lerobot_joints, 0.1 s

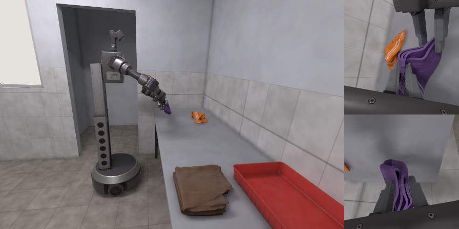R joints 62 34 -103 90 -14 -9 47, 555 -80 152, 33 65 -68, -94 23 -24, 28. L joints 57 18 -114 99 36 -57 -17, 558 -15 213, 80 -40 -44, -47 5 -88, 9. Torso joints 935. Base. Camera 186 -1798 638, 25 92 -30, 97 -24 4
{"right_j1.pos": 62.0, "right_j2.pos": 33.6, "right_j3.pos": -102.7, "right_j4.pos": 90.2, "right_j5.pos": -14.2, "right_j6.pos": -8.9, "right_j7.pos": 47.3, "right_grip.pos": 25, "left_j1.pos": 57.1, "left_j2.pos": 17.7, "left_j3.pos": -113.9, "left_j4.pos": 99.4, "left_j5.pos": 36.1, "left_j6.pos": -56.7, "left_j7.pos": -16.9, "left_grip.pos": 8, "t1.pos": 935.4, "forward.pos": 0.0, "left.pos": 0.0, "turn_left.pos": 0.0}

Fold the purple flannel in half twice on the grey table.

{"right_j1.pos": 62.0, "right_j2.pos": 33.6, "right_j3.pos": -102.7, "right_j4.pos": 90.1, "right_j5.pos": -14.2, "right_j6.pos": -8.8, "right_j7.pos": 47.3, "right_grip.pos": 20, "left_j1.pos": 57.1, "left_j2.pos": 17.6, "left_j3.pos": -114.1, "left_j4.pos": 99.3, "left_j5.pos": 36.7, "left_j6.pos": -56.6, "left_j7.pos": -17.3, "left_grip.pos": 4, "t1.pos": 935.4, "forward.pos": 0.1, "left.pos": 0.0, "turn_left.pos": 0.0}
